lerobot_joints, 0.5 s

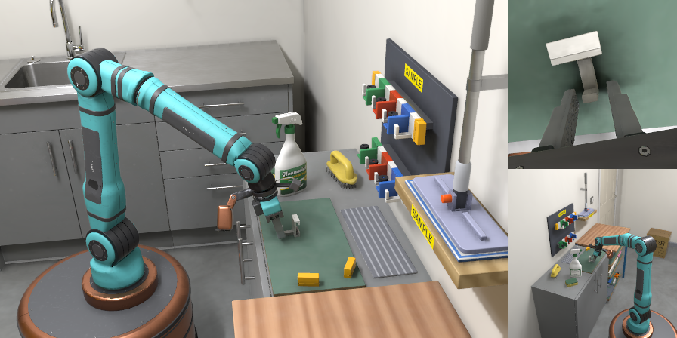R joints 37 1 114 12 54 135, 580 -340 830, 26 1 -97, 5 -100 0, 31. Base. Camera 385 -1684 1730, 9 88 -46, 99 -12 -5
{"j1.pos": 36.6, "j2.pos": 0.8, "j3.pos": 113.5, "j4.pos": 11.5, "j5.pos": 54.4, "j6.pos": 135.0, "grip.pos": 28, "forward.pos": 0.0, "left.pos": 0.0, "turn_left.pos": 0.0}

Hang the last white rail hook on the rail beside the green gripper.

{"j1.pos": 36.5, "j2.pos": 0.4, "j3.pos": 112.5, "j4.pos": 11.3, "j5.pos": 55.9, "j6.pos": 135.5, "grip.pos": 0, "forward.pos": 0.0, "left.pos": -0.2, "turn_left.pos": 0.0}
